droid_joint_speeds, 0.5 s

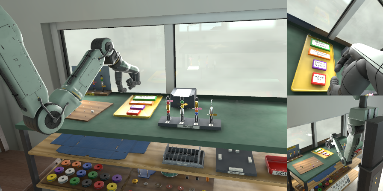R joints 15 9 119 -4 -88 5, 595 -137 131, 6 -2 -100, 93 -36 6, 5, tips 22 39 129, 24 74 131, 8 52 89, -13 49 79. Torso joints 672. Base. Camera -364 -591 466, 88 35 -32, 35 -94 -6

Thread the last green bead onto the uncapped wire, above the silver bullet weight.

[-0.69, -0.05, -0.06, -0.59, -0.08, 0.78, 0.95, 0.000, 0.000, 0.000, 0.000, 0.000, 0.000, 0.000, 0.000, 0.000, 0.000, 0.000, 0.000, 0.000, 0.000, 0.000, 0.000]
